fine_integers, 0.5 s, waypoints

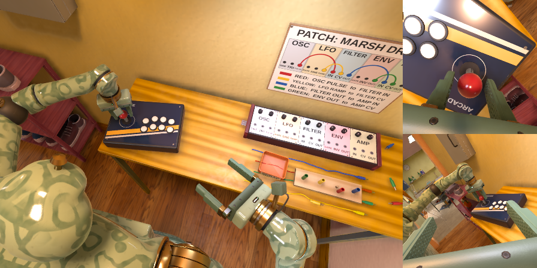R 318 -268 327, 49 86 -12, 80 -50 -33, 110. L 544 151 104, -1 0 -100, -46 89 0, 48. Base. Camera 141 -281 897, 44 13 -89, 24 -97 -2
31829,-26782,32750,-17522,-6463,-12742,11000,54422,15098,10414,7319,-30406,-25,4797,0,0,0

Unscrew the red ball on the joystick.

31817,-26779,32754,-17519,-6468,-12747,11000,54387,15102,9639,6523,-30630,91,4797,3,-2,-1
